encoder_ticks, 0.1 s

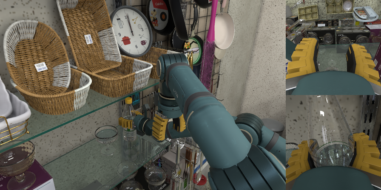R joints -16 68 -21 55 2 -29 -3, 904 -71 120, 99 11 0, 11 -99 1, 54. L joints -1 30 37 71 -34 96 -155, 545 76 285, 0 0 -100, 19 98 0, 50. Torso joints 142. Camera 217 520 661, 63 -65 -43, -72 -70 -1
1861,2818,1809,2677,2073,1719,2016,54,2032,2388,2474,2859,1664,3146,289,50,142

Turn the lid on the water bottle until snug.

1865,2825,1811,2674,2071,1716,2018,41,2032,2387,2474,2860,1664,3146,290,49,142
